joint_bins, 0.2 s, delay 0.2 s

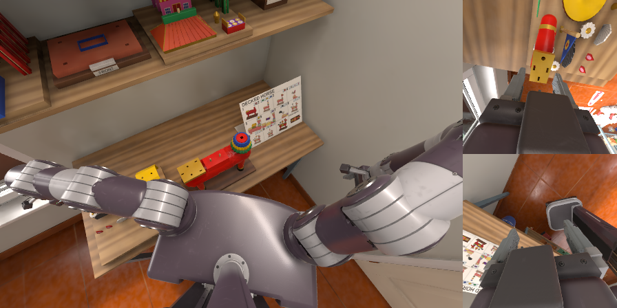R joints 46 14 26 123 0 17 46, 257 -391 324, 0 -1 -100, -100 3 0, 94. L joints 89 80 7 45 0 48 -138, 75 734 163, 0 1 -100, -75 -66 -1, 58. Torso joints 876. Base. Camera 3 12 972, 45 8 -89, 17 -99 0

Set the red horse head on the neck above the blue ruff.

128 128 128 128 128 128 128 255 129 131 128 126 128 125 126 157 128 128 128 128
